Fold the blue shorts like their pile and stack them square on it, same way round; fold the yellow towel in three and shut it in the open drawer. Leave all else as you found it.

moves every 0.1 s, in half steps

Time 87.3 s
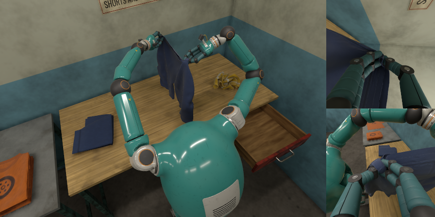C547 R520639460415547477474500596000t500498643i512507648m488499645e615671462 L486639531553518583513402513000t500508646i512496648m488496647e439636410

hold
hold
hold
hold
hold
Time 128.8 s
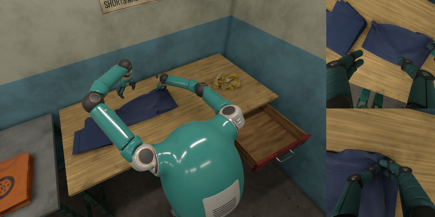C547 R472756543478584549581488557000t500493645i512505647m488507646e545701471 L426697473481597518570500571079t500548646i512452647m488453647e411638392

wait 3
R501506502
R501512502
R503516500
R503514500
hold
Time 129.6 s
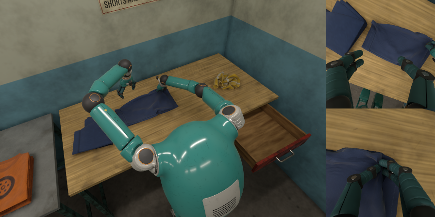C547 R472758543478584549581488557000t500493645i512505647m488507646e545702471 L426697473481597518570500571079t500548646i512452647m488453647e411638392

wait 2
Rt500521488i500483491m500484492
Rt500507494i500496495m500496496
Rt500488499i500514499m500512500
Rt500479500i500517499m500520500
Rt500476502i500523501m500521501
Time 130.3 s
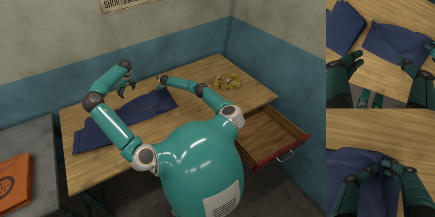C547 R472759543478584549581488557005t500489644i512510645m488512646e545702471 L426697473481597518570500571079t500548646i512452647m488453647e411638392

Rt500484501i500516501m500513501
Rt500494500i500508500m500505500
Ri500502500
Rt500501500
Rt500501500i500499500m500499500
Rt500505499i500497499m500496499
Rt500508498i500494499m500493499
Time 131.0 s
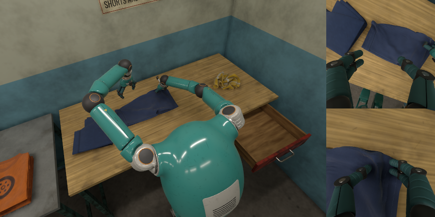C547 R472759543478584549581488557039t500471645i512527646m488527646e545702471 L426697473481597518570500571079t500548646i512452647m488453647e411638392

Rt500506499m500495499
R500498500i500497500
R505482496t500498501i500502501m500502501
R509464492t500492501i500508501m500508501
R509452486499500498500t500488501i500511501m500511501
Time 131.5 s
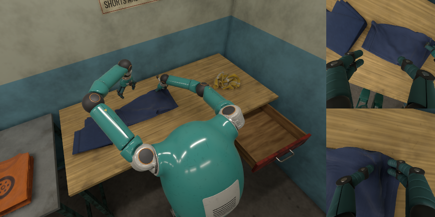C547 R473756543478584549581488557030t500476644i512523646m488523646e548701472 L426697473482597518570500571079t500548646i512452647m488453647e411638392

R507448478496500498500i500510501m500510501e525470513
R504446468492498499500i500506500m500506500
R500446457489498499500
R499444450487498498500
R499440450487496498500
